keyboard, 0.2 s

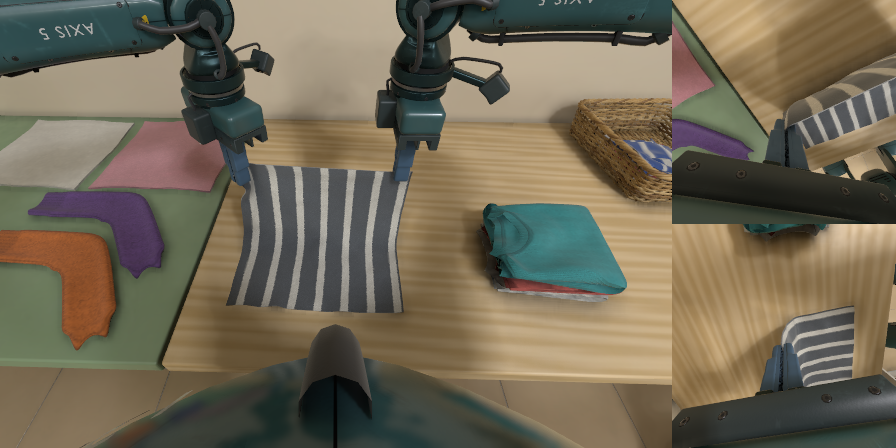R 95 291 366, 0 100 0, -1 0 -100, 2. L -143 300 368, -1 100 -1, 72 1 -69, 2. Base. Head 0 48. Camera 431, 0 74 67, 100 0 0

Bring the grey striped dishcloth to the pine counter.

R> a2 f3 s12 x1 L> f3 s10 e1 x1
